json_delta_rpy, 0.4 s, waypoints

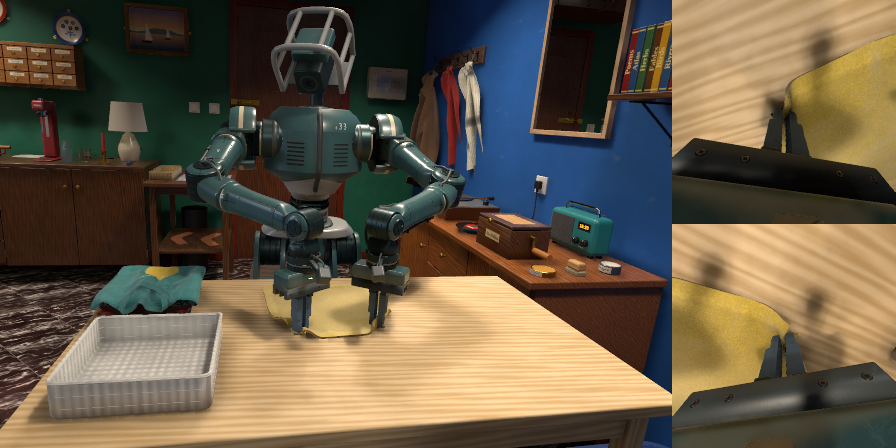R 558 -78 815, 1 0 -100, 56 -83 1, 7. L 544 86 816, -1 0 -100, -55 -84 1, 7. Base. Camera 1381 -162 1229, -96 17 -23, 16 99 5

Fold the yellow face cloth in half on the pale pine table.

{"right": {"position": {"x": -2.2, "y": 0.2, "z": 7.0}, "rotation": {"roll": -0.3, "pitch": -1.2, "yaw": 2.3}}, "left": {"position": {"x": -1.6, "y": -0.4, "z": 6.4}, "rotation": {"roll": 0.1, "pitch": -1.2, "yaw": -1.3}, "grip": 0.07}}
